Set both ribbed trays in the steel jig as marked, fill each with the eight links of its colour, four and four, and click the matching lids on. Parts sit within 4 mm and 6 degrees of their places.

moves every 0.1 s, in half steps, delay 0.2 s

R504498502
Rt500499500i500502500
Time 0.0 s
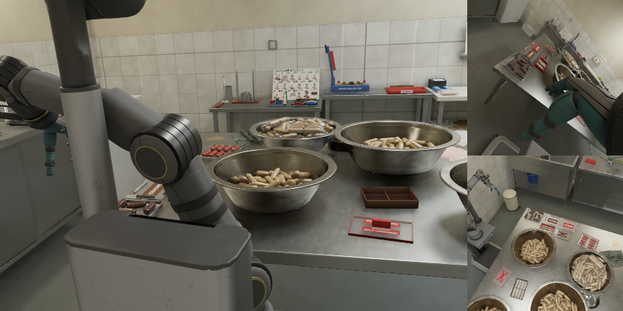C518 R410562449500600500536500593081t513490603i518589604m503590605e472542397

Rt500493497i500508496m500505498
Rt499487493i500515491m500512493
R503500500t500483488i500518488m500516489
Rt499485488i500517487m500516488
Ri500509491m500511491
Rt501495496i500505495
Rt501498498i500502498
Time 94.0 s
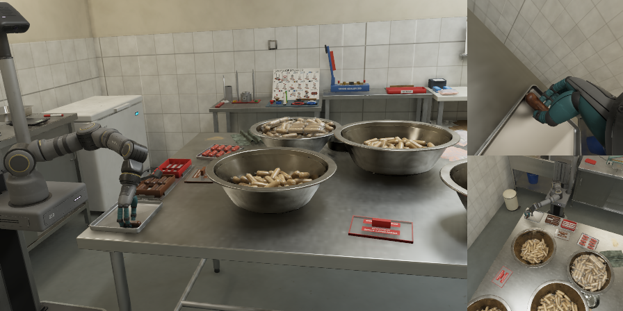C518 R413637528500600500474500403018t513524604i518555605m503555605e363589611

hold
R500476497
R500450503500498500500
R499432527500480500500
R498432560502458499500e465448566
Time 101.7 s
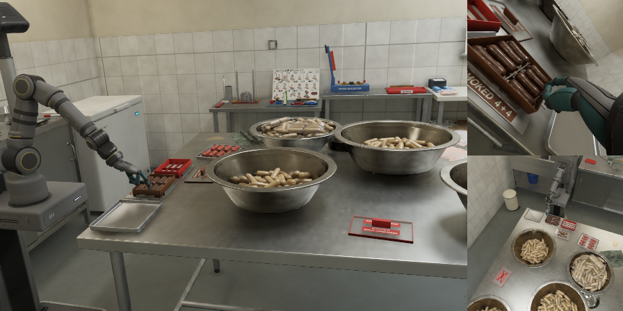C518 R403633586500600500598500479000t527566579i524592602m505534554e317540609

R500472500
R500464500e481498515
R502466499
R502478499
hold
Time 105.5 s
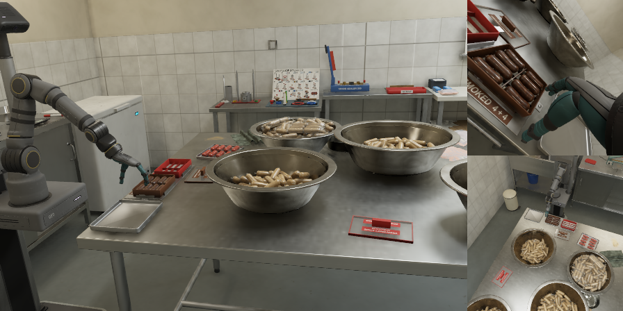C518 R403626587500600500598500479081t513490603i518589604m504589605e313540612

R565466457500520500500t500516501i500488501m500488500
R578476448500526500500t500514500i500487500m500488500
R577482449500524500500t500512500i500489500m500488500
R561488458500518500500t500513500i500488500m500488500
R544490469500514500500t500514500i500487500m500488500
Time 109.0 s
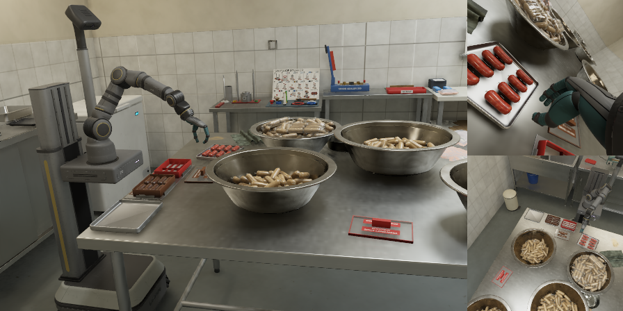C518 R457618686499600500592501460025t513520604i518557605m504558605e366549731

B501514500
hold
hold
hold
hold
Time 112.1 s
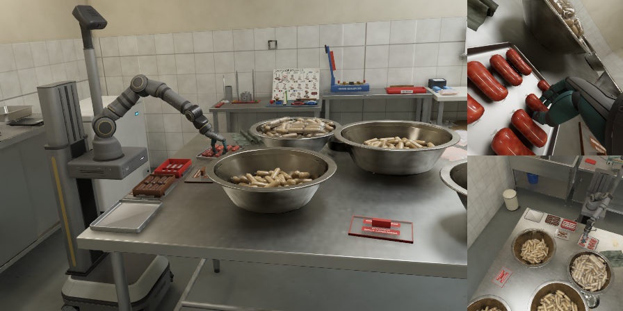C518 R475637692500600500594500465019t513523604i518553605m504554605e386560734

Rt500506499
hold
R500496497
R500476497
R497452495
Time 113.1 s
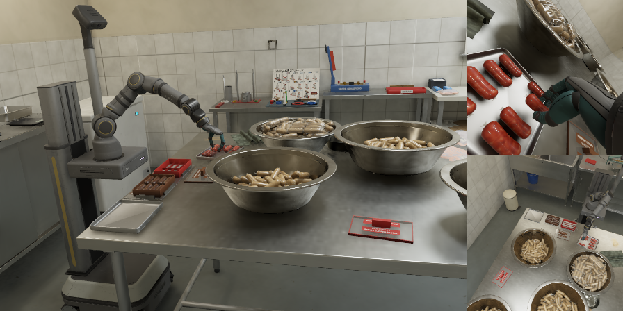C518 R471627688500600500594500466018t512523604i517553606m504554605e382556733

R391488396500488500500
R391492396498488494500
R395500402497488485500e445472446
R422512430492492471500e449478455
R453522460490496461500e463486468
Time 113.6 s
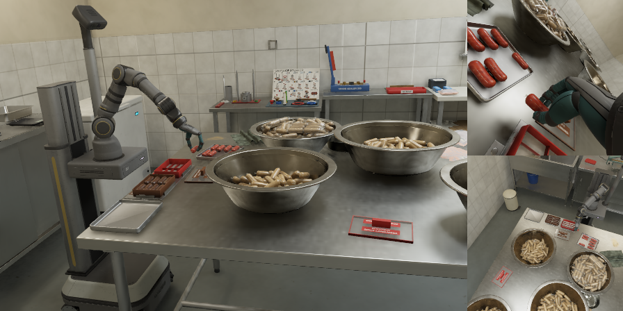C518 R448622666501600500597499474018t512523604i517553606m504554605e369545720

R477524484489498464500
R490520492491500472500
R498510497494500485500
hold
hold
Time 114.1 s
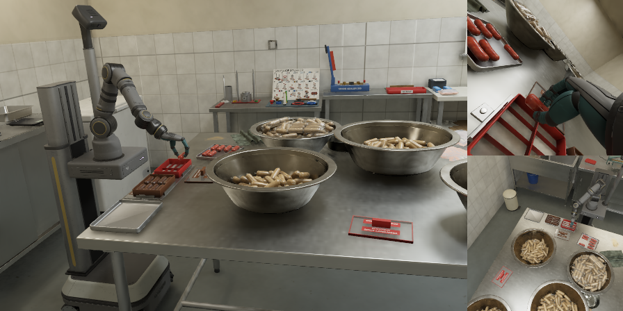C518 R438625657526597495594474479018t512523604i517553606m504554605e361542713

R500500500
hold
R501502502
R505514504
R509526509502502499500
R510530508
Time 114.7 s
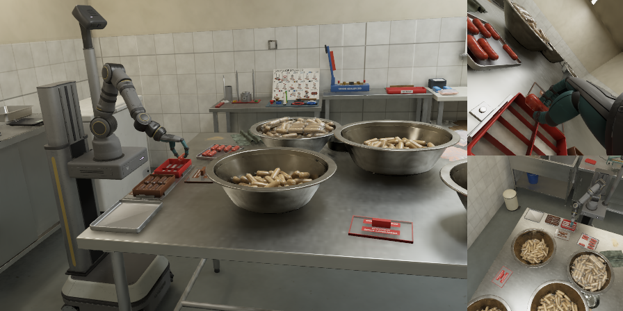C518 R438626657528596493593471479018t512523604i517553606m504554605e361542712

R507526503t501505499i500496499m500499500
R504516499t500502500i500499500
Rt500499500i500501500m500501500
R502502499t500499500i500502500m500501500
Rt500498500i500502500m500503500
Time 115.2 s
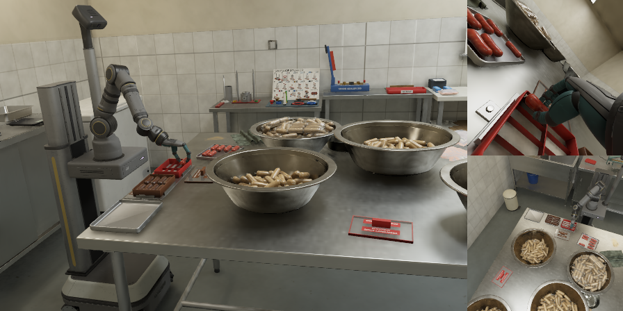C518 R439631658529596494593470478019t512522605i517553606m504554605e365544712

Rt500498500i500503500m500503500
Ri500502500m500503500
Rt500499500m500503500
Rm500501500
Rt500501500
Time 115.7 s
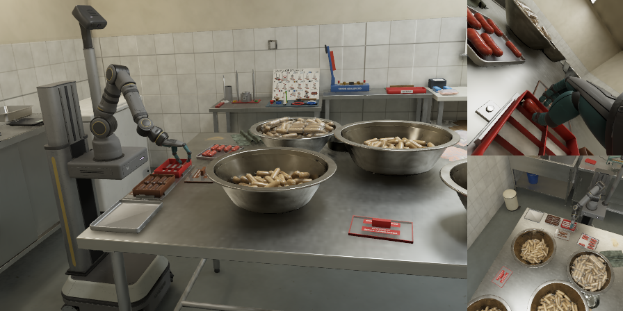C518 R439632658529596494593470478025t512520605i517557606m504557605e366544712

hold
Ri500502500
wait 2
R503486500504498512500
R507470503507498524500
R519450506508500536500i500499500
R530440511509502545500
R555450530506506537500
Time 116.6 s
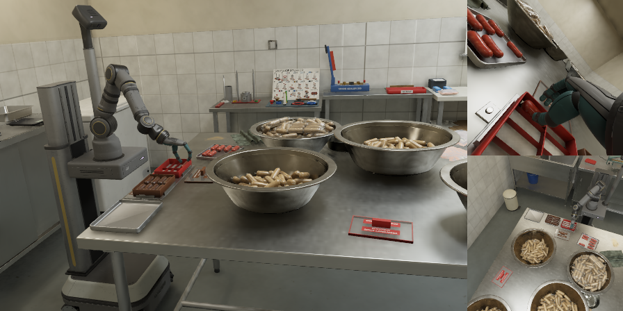C518 R440630658523597496595477478025t512521605i517559606m504558605e365543712

R583470556503508525500
R608488578500508510500
R619494587500508503500e564540553
R621496589500508500500e567550554
R621496589500508497500e564558550
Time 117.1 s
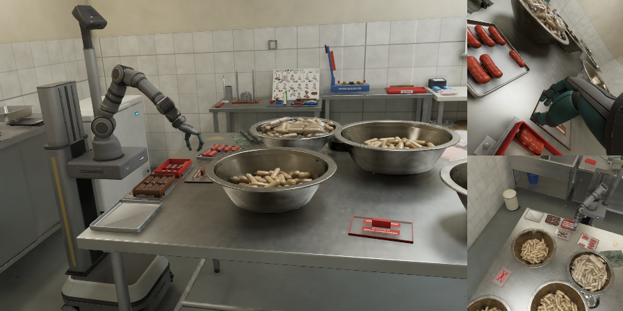C518 R453621667500600500597500475025t512521605i517558606m504558605e372547719

R610502581500506497500e559560539
R595510570500506497500
R569522550
R539530529
R517526510
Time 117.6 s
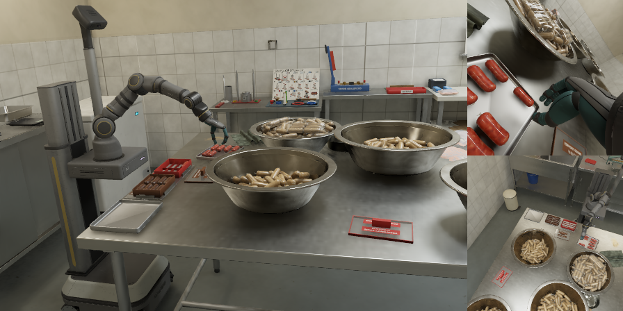C518 R478621686500600500595500470025t512521605i517558606m504558605e386559730

R504514502
hold
hold
hold
R504516492501498502500
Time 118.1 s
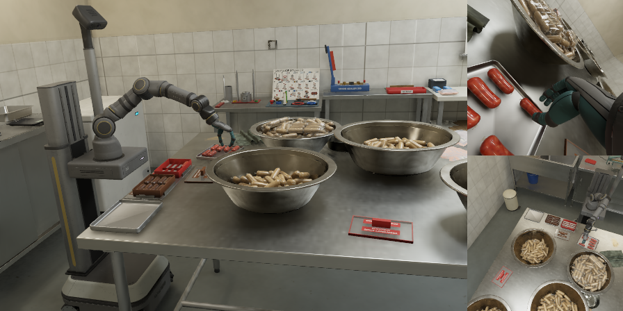C518 R483626690500600500595500469025t512521605i517558606m504558605e389563731

R511532488501496502500
R512542486
R508538490500496500500
R498528497
R490520500
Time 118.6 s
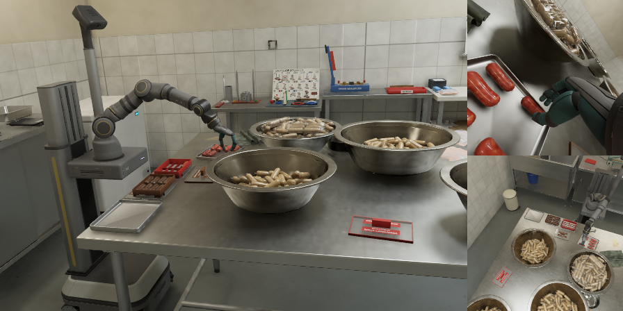C518 R485631688499600500596501470025t512521605i517558606m504558605e391566729

R487512502
R490510502
R496512501
R499516498
R500512497
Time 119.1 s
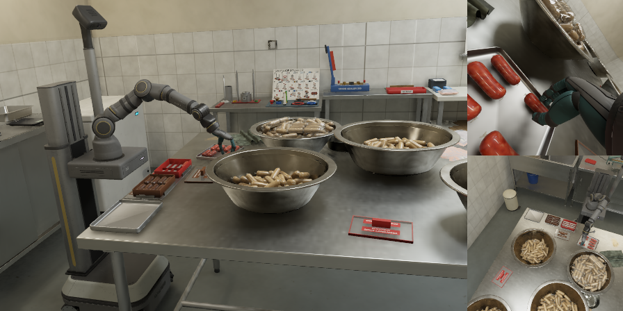C518 R483635688500600500596500471025t512521605i517558606m504558605e391566728

Rm500501501
hold
Rt500503500i500495499m500500501
Rt500506500i500493500m500497501
Rm500497501
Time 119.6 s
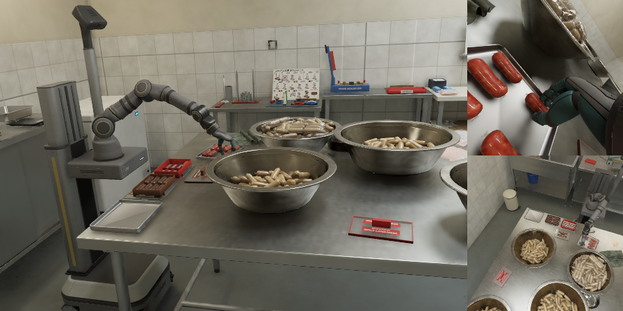C518 R483636688500600500596500471024t512521605i517558606m504556604e392566728

Rt501500500i501500500m500496501
Rt501505499i500497499m500501500
Rt501509498i500494498m500500499
hold
Rm500498499
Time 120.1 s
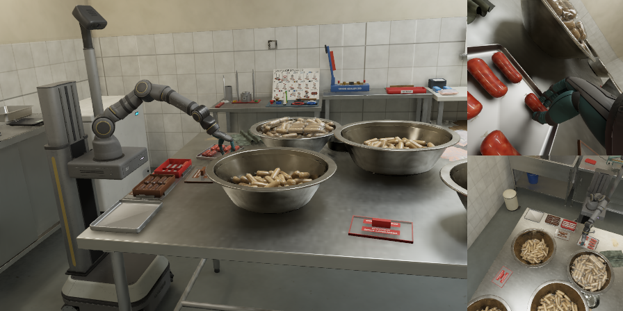C518 R483637688500600500596500471019t513522605i518554606m504553605e392566728

Rt501509498
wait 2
R500474500
R495448496
R463430482501500504500
R423434463502498510500e456446496
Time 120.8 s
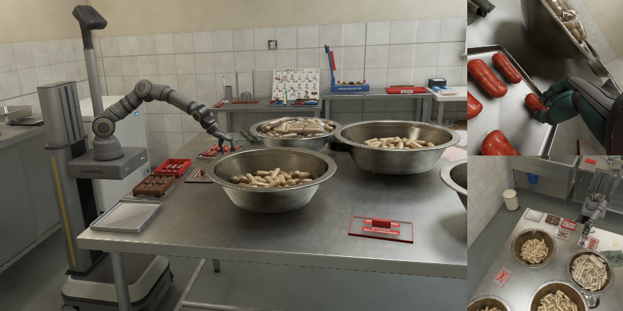C518 R484635688500600500596500471017t512524605i518553606m504554605e392566728

R388452444506498515500e446438489
R369470435507496520500
R359484430508496521500
R354490431506496523500
R354490431506496523500
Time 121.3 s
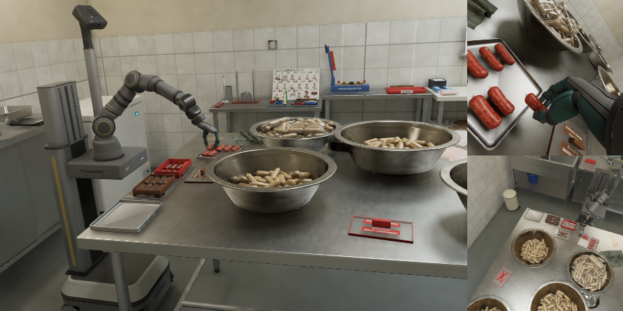C518 R463623679491600503596510473017t512524605i518553606m504554605e382555727

R358492433505496521500
R369498438504496519500
R386508445504498517500e470484482
R422520462502498513500
R455530478501498509500
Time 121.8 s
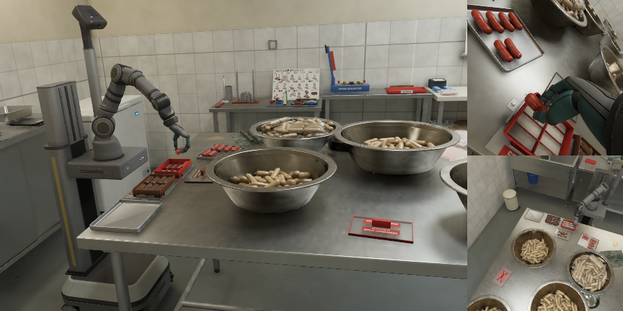C518 R432622665476597506594525477017t512524605i518553606m504554605e369545720

R483524490
hold
hold
R500500500
hold
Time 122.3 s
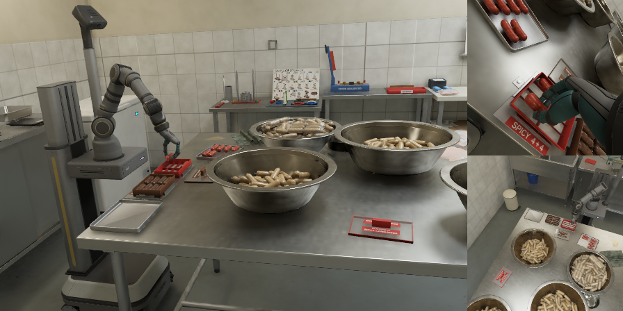C518 R424626661471596507593529478017t512524605i518553606m504554605e368544718

R500502500
R494512502
R491524504
R488528504
R490526502t500506499i499495499m500499500
R494516502t500502500i500498500
R497508500t500499500i500501500m500501500
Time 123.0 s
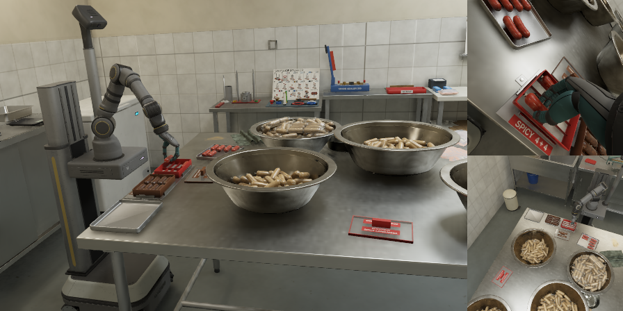C518 R422630662471596507593530478017t512524605i518553606m504554605e368544718

Rt500499500m500501500
Rt500498500i500502500m500502500
Rt500498500i500503500m500503500
Rt500497500i500503500m500503500
Ri500503500m500502500
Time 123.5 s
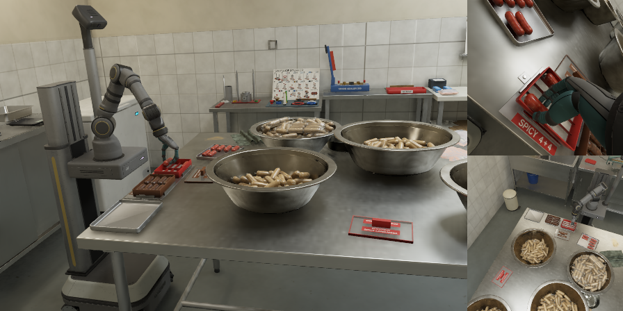C518 R421632662471596507593529478021t512522605i518555606m504555605e368545718

Rt501499499i500502499
Rt501501499i500501499
hold
hold
hold
R500474500
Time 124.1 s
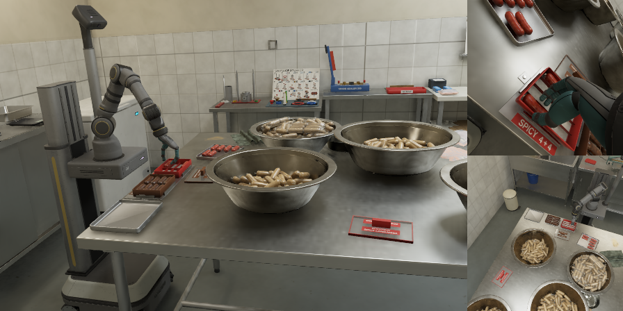C518 R422632662471596507593529478025t513521604i518559605m504558605e368545718

R506450505502502499500i500499500
R536440531501504494500
R570450558499506491500
R602468583496506488500
R615484595497508485500e521512544
R620492602496508483500e531520551
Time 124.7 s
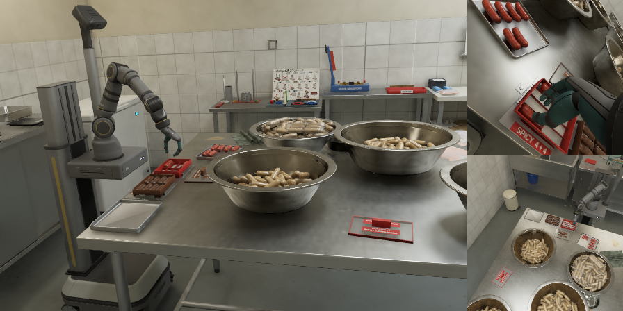C518 R427623666474596507593527476025t513521604i518558605m504558605e365543720

R620496602496510483500
R620496602495510482500
R620498602495508482500
R619496600495508482500
R618498598496508483500
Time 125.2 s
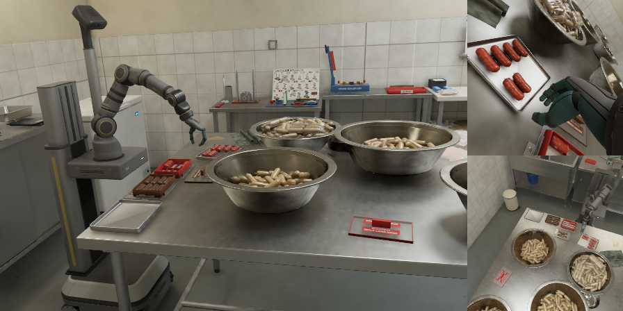C518 R454621688485599505594515469025t513521604i518558605m504558605e371547731

R607504591496508483500
R591512578497506485500
R561524553498504490500
R534530528
R514524510e512520511
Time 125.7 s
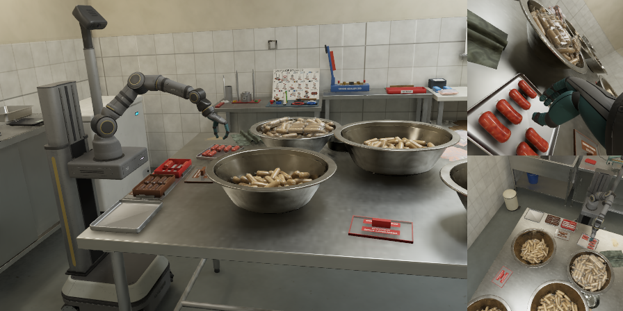C518 R479621709497600501593503463025t513521604i518558605m504558605e382559742

hold
hold
hold
R499500496
R499504496
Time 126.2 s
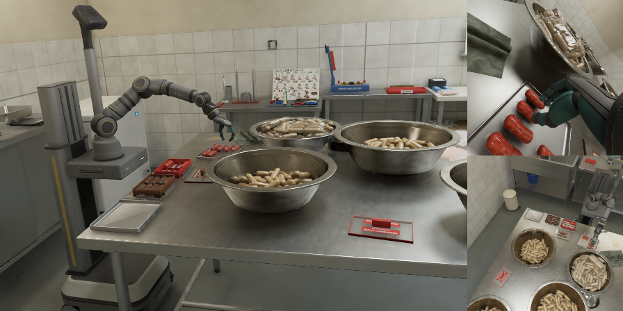C518 R484625713500600501592500462025t513521604i518558605m504558605e385564744

R499520496500502500500
R499538496
R499546496
R499544496
R499536496
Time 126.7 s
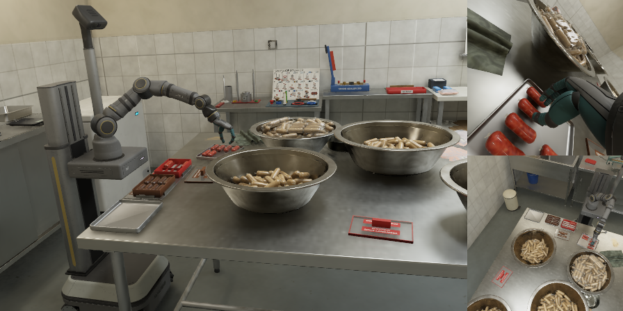C518 R484630713500600501592500461025t513521604i518558605m504558605e386565744

R500530497
R500520497
hold
hold
Rt500502500i500498500m500497500
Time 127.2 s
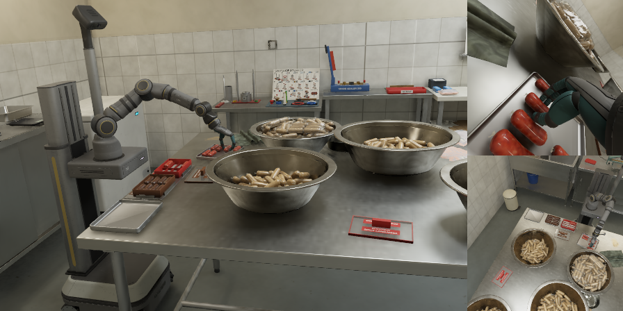C518 R484637712500600501592500461025t513521604i518558605m504558605e388567744

Rt500504500i500496500m500495500
hold
Rt500504500i500496500m500495500
Rt500501500i499500500m500499500
Rt500505499i500498499m500499499
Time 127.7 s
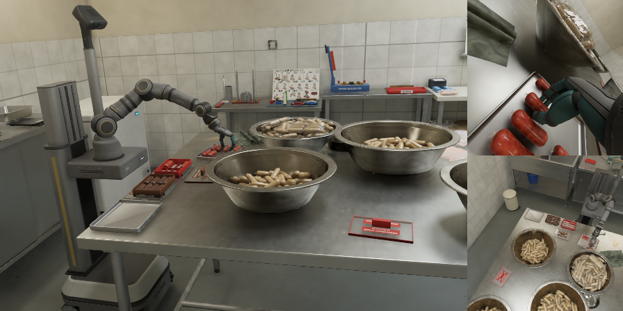C518 R484637712500600501592500461020t513522604i518555605m504554605e388567744

Rt500507498i500497499m500499499
Rt500508498i500496499m500497499
hold
Ri500496499m500496499
hold
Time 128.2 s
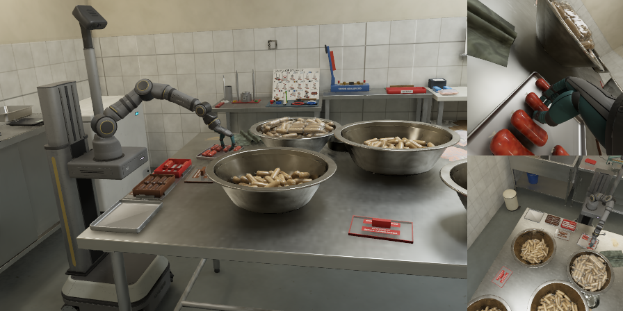C518 R484637712500600501592500461018t513524604i518554605m504554605e388567744

hold
R499474498
R495450493
R476432473499498498500
R449432445497496500500
R423450417500494500500
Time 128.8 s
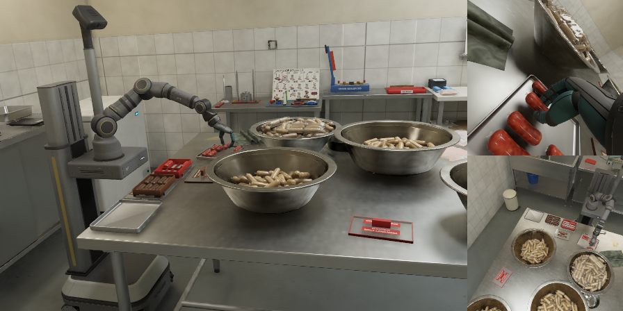C518 R483632712500600501592500461018t513524604i518554605m504554605e387566744

R407470399500492500500e445430448
R399484390501490502500
R396490390500490503500
R395490388498490501500
R396490390498490501500
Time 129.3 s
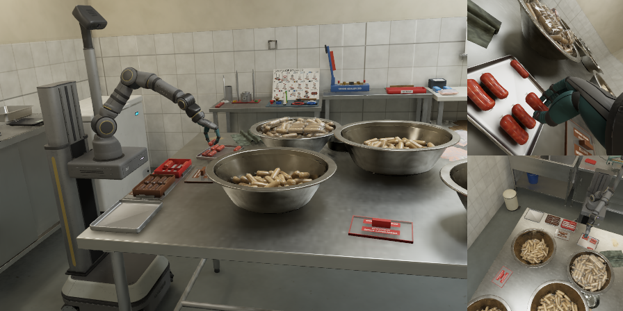C518 R465623693501600500594499467018t513524604i518554605m504554605e376551735

R396490390500490500500
R400492392501490502500
R410498402500492503500
R424508419498494501500
R449520445498496501500
